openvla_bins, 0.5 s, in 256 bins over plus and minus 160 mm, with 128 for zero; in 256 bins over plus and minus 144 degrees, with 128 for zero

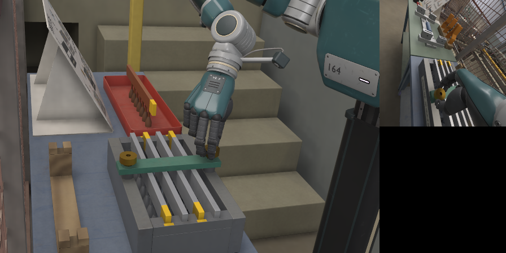R 41 39 918, -10 90 42, -37 36 -85, 26, tips 15 26 124, 24 67 126, 6 66 125, -10 40 65, -21 39 59. Base. Camera 549, 10 -90 -43

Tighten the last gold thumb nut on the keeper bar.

129 128 128 123 176 150 24 129 135 126 128 123 127 128 123 126 128 128 125 129 129 126 128 128 128
